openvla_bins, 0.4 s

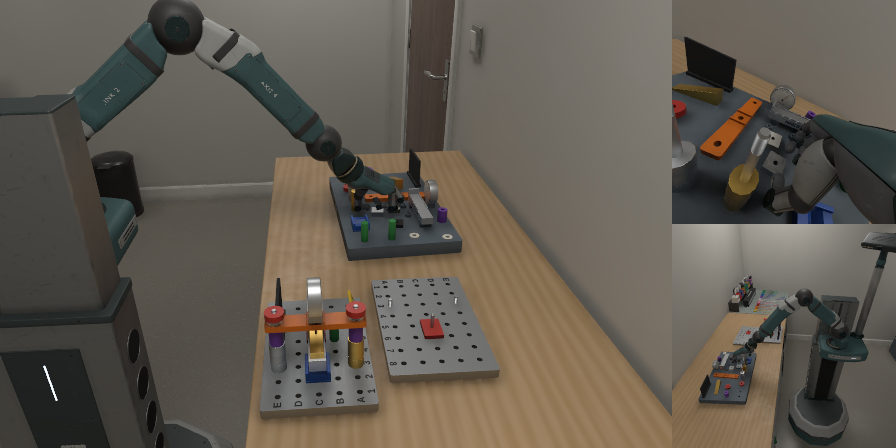R 99 -30 1249, 5 71 70, 100 2 -9, 21, tips 17 22 106, 17 72 107, 6 43 74. Base. Camera 596, -2 -89 -46

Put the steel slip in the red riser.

128 136 132 128 128 128 57 128 128 128 128 128 128 128 128 128 128 128 128
